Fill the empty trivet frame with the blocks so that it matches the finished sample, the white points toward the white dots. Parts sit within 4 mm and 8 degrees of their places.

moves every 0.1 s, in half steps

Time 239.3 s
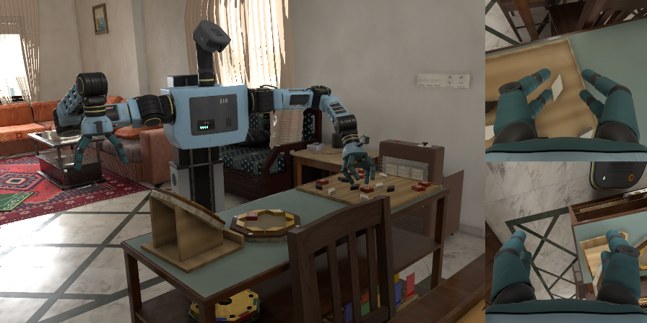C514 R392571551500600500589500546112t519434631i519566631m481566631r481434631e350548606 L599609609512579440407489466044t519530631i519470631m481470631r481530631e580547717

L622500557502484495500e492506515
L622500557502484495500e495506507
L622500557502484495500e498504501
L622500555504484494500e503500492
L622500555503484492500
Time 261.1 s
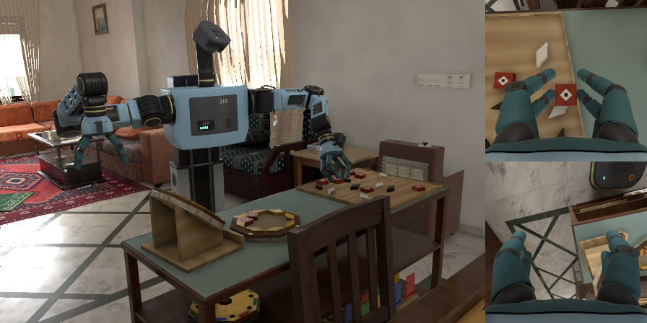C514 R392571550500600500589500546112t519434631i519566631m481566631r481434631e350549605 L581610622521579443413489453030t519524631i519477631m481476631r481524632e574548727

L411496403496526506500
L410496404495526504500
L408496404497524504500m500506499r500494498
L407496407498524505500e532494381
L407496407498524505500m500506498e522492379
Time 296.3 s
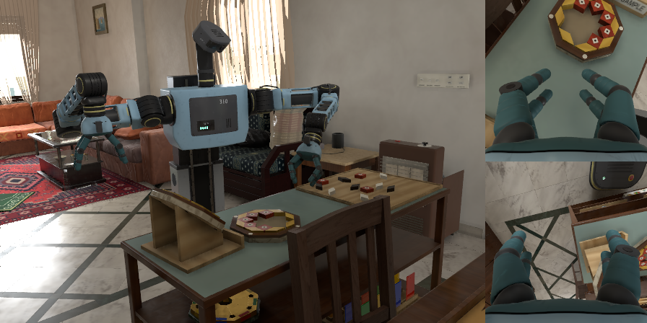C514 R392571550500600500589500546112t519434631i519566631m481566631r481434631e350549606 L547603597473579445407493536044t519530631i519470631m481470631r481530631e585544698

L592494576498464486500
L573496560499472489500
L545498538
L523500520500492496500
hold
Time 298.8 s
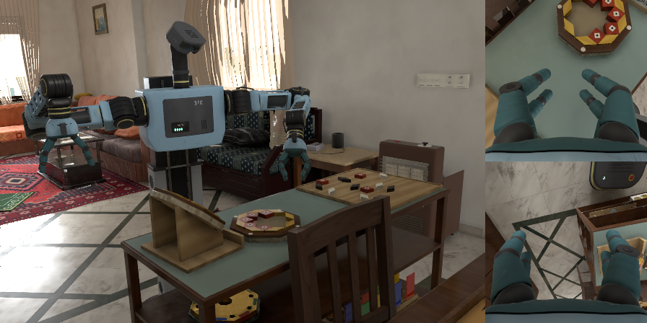C514 R368571546500600500589500546112t519434631i519566631m481566631r481434631e327549601 L539602604490580441402500517044t519530631i519470631m481470631r481530631e557547712

L507504514500498500500
L519510526500496500500
L538518548498490501500
L555522565500482500500
L568522583500474500500
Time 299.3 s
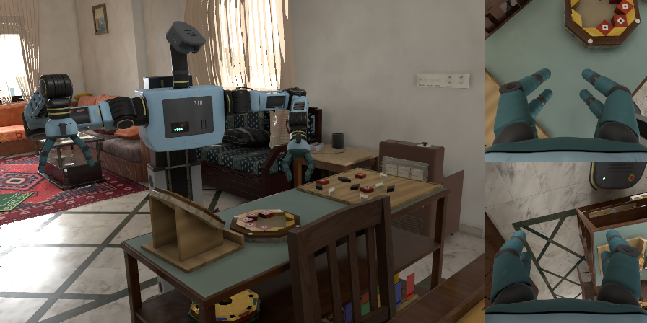C514 R368571546500600500589500546112t519434631i519566631m481566631r481434631e327549601 L544605611493580440401500512044t519530631i519470631m481470631r481530631e553548720

L573522594500468500500
L576518599500462500500e428514587
L576514603502460499500
L570510606502458499500
L566508610502458499500
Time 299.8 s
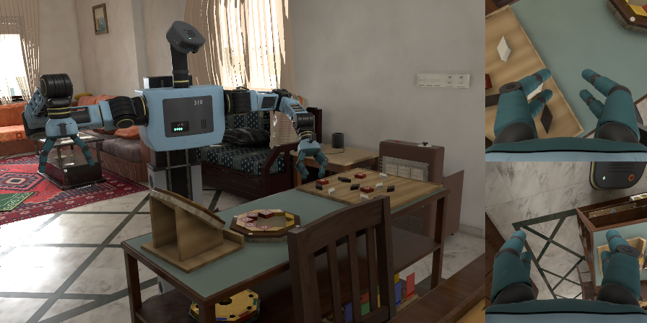C514 R368571547500600500589500546112t519434631i519566631m481566631r481434631e327549601 L561608632509580440401500485044t519530631i519470631m481470631r481530631e538551738

L560508613502456499500e412502562
L556510613502458499500e414504552
L550516609500460500500
L543524599500464500500
L528532573500474500500e461484516
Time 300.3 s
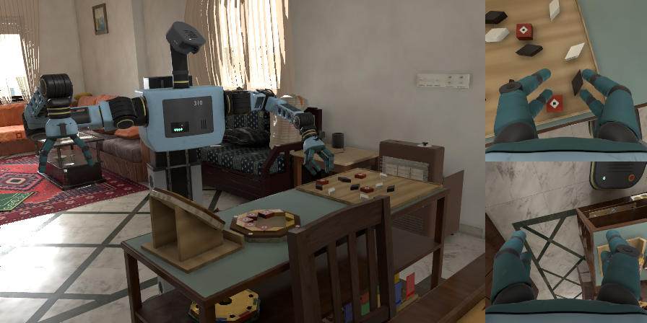C514 R368571547500600500589500546112t519434631i519566631m481566631r481434631e327549601 L573611656527579446410500455044t519530631i519470631m481470631r481530631e519550749

L516536543502484499500e489478505
L508528521502492499500e504482498
hold
hold
hold
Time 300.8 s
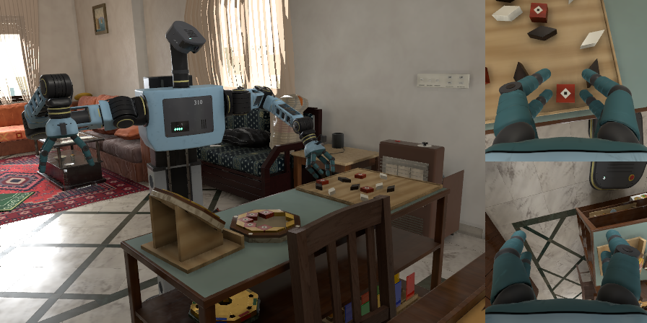C514 R368571547500600500589500546112t519434631i519566631m481566631r481434631e327549601 L576616662531580448414500449044t519530631i519470631m481470631r481530631e518547750

hold
hold
hold
L499500498
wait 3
L500514500
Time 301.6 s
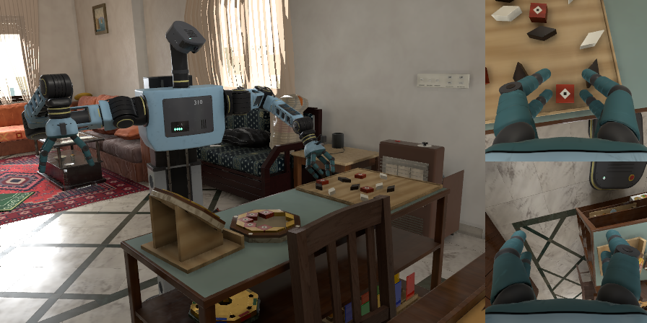C514 R368571547500600500589500546112t519434631i519566631m481566631r481434631e327549601 L576616661531580448414500449044t519530631i519470631m481470631r481530631e518548750

L503528501
L503532501
L501528502
hold
hold
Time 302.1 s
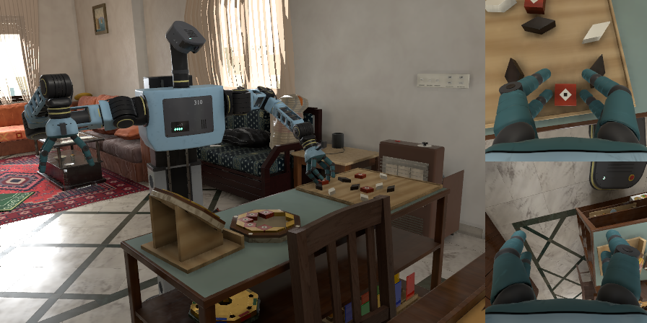C514 R368571547500600500589500546112t519434631i519566631m481566631r481434631e327549601 L576622661531580448414500449044t519530631i519470631m481470631r481530631e520549749

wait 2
L501500502501498502500t500495500i500505500m500506500r500494500
L503502501
Lt500495500i500505500
L501500502500498500500t500497500i500506499m500506499r500494499
Lt500487496i500519494m500520493r500480493
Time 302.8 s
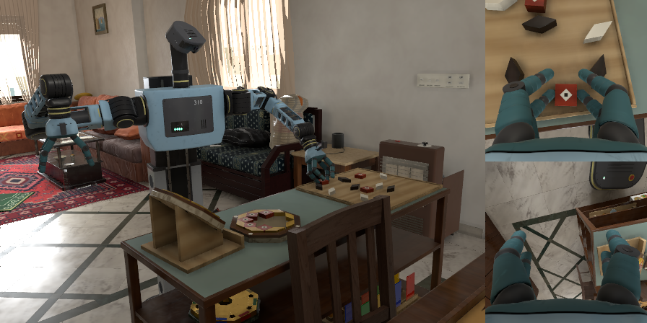C514 R368571547500600500589500546112t519434631i519566631m481566631r481434631e327549601 L576622661531580449415500448033t519525631i519475631m481475631r481525631e521549749

Lt500480492i500530487m500531486r500469486
L500492500t500501501i500497501m500501500r500499500
L500484500m500499500
L500470500m500500501r500500501
L498462501t500505501m500501500r500499500e487492506
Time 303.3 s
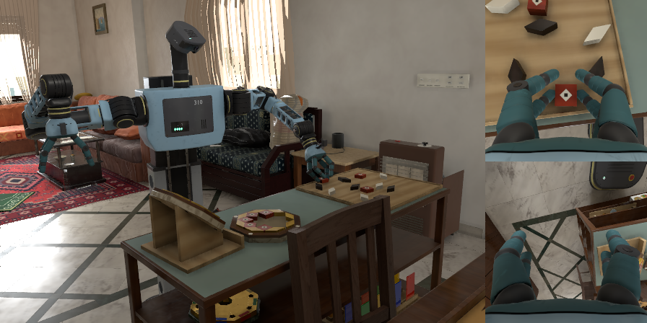C514 R368571547500600500589500546112t519434631i519566631m481566631r481434631e327549601 L576620661531580449415500447025t519522631i519480630m481475631r481525631e520548749

L500468500e489496505
Lm500502500
L501494502
Lm500503499r500498499
hold
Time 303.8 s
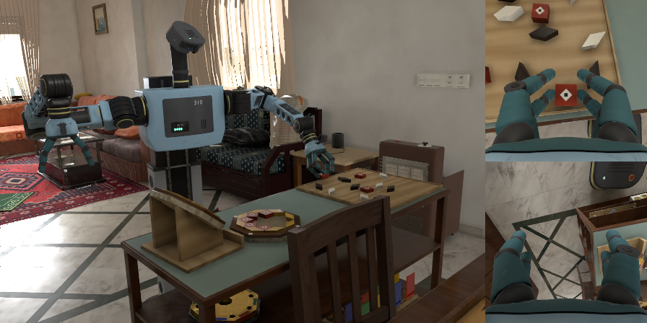C514 R368571547500600500589500546112t519434631i519566631m481566631r481434631e327549601 L576616661531580449415500448030t519523631i519477631m481475632r481525632e519547750

Lr500497499
L499498498
L499490489498500501500m500503500
L499482474r500496500
L496478444496498502500
L491480416497496504500m500504499e562522468
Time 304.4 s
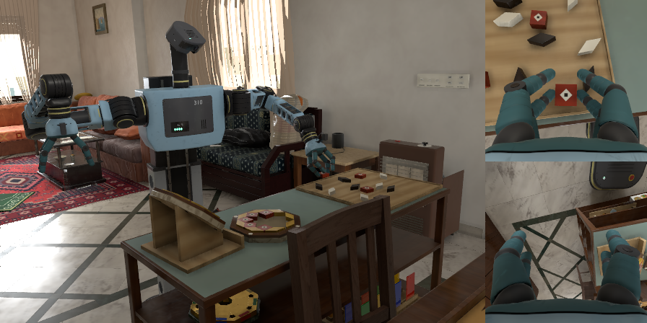C514 R368571547500600500589500546112t519434631i519566631m481566631r481434631e327549601 L576613657531580448415499447030t519523631i519477631m481476632r481524631e521548749

L483484391497492504500r500496499e585526451
L476488381495486504500e595526435
L468490376495482504500e603516418
L460490375494480505500m500504499e603506405
L457492377495476504500
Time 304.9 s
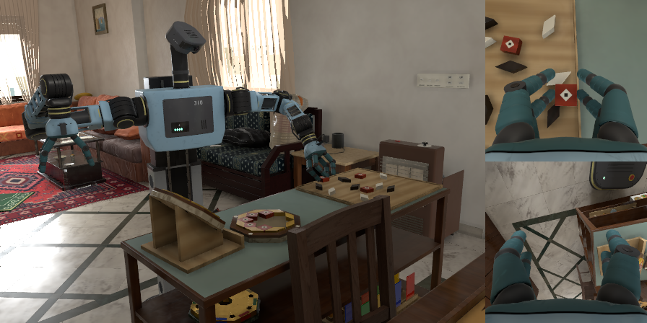C514 R368571547500600500589500546112t519434631i519566631m481566631r481434631e327549601 L571611631533580450421494439031t519523631i519477631m481476631r481524631e542552734

L452492376494474505500m500505499r500495499
L447494379494472505500
L443494381494472505500
L441494384494470505500
L436494384493468503500r500495498
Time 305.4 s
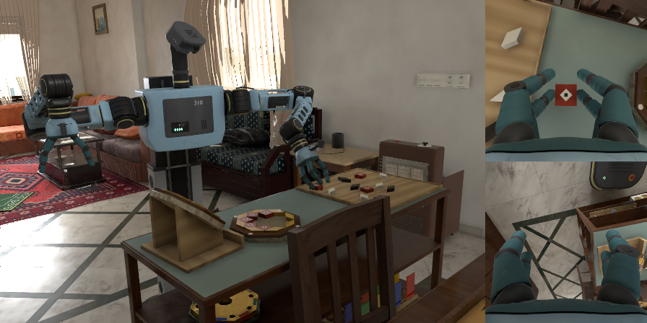C514 R368571546500600500589500546112t519434631i519566631m481566631r481434631e327549601 L561610607539580454434490426031t519523631i519477631m481476631r481524631e561545700

L434492385493468503500e505472320
L431494387491468504500m500506498e486478325
L429492388491468504500
L425494389491468504500r500495499
L423494390491468504500r500494499
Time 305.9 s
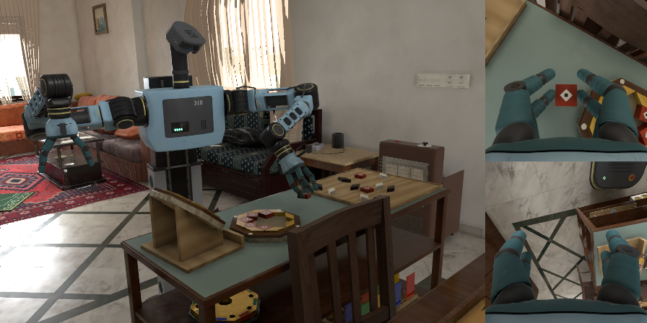C514 R368571546500600500589500546112t519434631i519566631m481566631r481434631e327549602 L545609579549579462457483411031t519523631i519477631m481476631r481524631e557541662

L424494392490468502500
L423496393490470502500
L423500395490470502500
L428506399490472502500
L437514410490474502500m500506499r500493499
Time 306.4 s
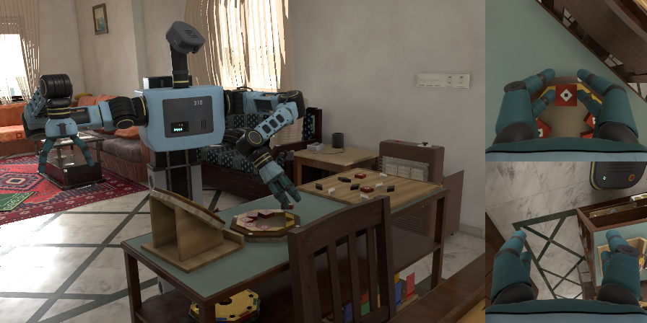C514 R368571546500600500589500546112t519434631i519566631m481566631r481434631e327549602 L529609555556577470480477405031t519523631i519477631m481476631r481524631e538546634

L455526437492480502500
L475532466494486501500
L492526488
L501514497
hold
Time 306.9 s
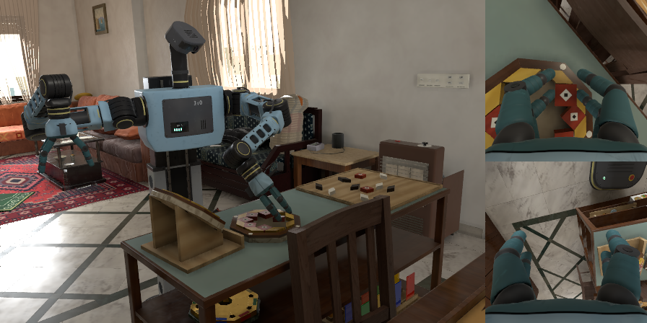C514 R368571546500600500589500546112t519434631i519566631m481566631r481434631e327549602 L523614547558577474491474404031t519523631i519477631m481476631r481524631e527551626

hold
Lm500507499
hold
Lr500493498
L503498505
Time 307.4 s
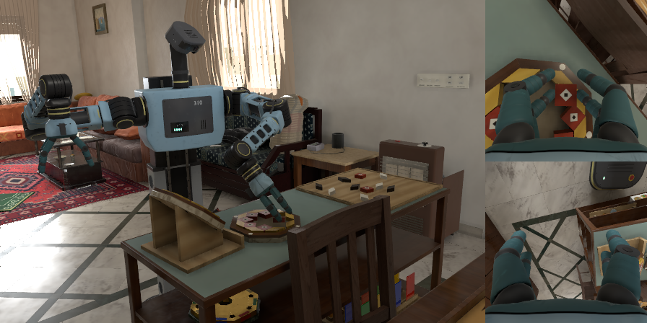C514 R368571546500600500589500546112t519434631i519566631m481566631r481434631e327549602 L523614546558577473490474404031t519523631i519477631m481476631r481524631e527551626

hold
hold
Lm500508498
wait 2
L503502505
L503506505501498502500
